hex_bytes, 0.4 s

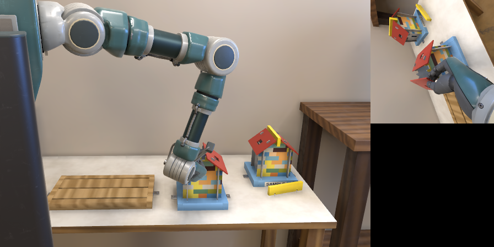R 29 473 1048, -17 -8 98, 59 79 16, 0, tips 16 39 124, 25 52 126, 7 52 124, -11 40 107, -22 41 52. Base. Camera 673, 0 32 95, 100 -1 0

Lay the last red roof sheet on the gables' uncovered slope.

8048237F8800800800FFF800800800800800800800800800800800800800800800800800800
